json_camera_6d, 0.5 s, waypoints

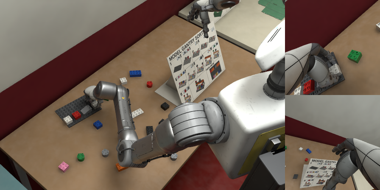R 224 -279 1369, -7 67 74, -37 -70 61, 104, tips 9 -10 133, 25 112 135, 7 113 135, -11 113 131. L -235 41 1676, -7 65 76, 66 59 -45, 27, tips 15 -29 134, 26 -72 135, 7 -72 135, -11 -46 60. Base. Camera 1306, 7 -67 -74
{"right": {"position": [0.224, -0.279, 1.369], "rotation": [-0.926, 0.233, -0.296, -0.371, -0.701, 0.609], "gripper": 0.104, "thumb": [0.009, -0.010, 0.133], "index": [0.025, 0.112, 0.135], "middle": [0.007, 0.113, 0.135], "ring": [-0.011, 0.113, 0.131]}, "left": {"position": [-0.235, 0.041, 1.676], "rotation": [0.744, -0.471, 0.474, 0.664, 0.595, -0.453], "gripper": 0.027, "thumb": [0.015, -0.029, 0.134], "index": [0.026, -0.072, 0.135], "middle": [0.007, -0.072, 0.135], "ring": [-0.011, -0.046, 0.060]}, "base": [0.000, 0.000, 0.000]}

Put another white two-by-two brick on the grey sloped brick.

{"right": {"position": [0.224, -0.280, 1.369], "rotation": [-0.926, 0.233, -0.296, -0.371, -0.701, 0.609], "gripper": 0.104, "thumb": [0.009, -0.010, 0.133], "index": [0.025, 0.112, 0.135], "middle": [0.007, 0.113, 0.135], "ring": [-0.011, 0.113, 0.131]}, "left": {"position": [-0.234, 0.040, 1.672], "rotation": [0.744, -0.471, 0.473, 0.664, 0.592, -0.456], "gripper": 0.036, "thumb": [0.014, -0.023, 0.134], "index": [0.026, -0.078, 0.135], "middle": [0.007, -0.079, 0.135], "ring": [-0.011, -0.045, 0.061]}, "base": [0.000, 0.000, 0.000]}
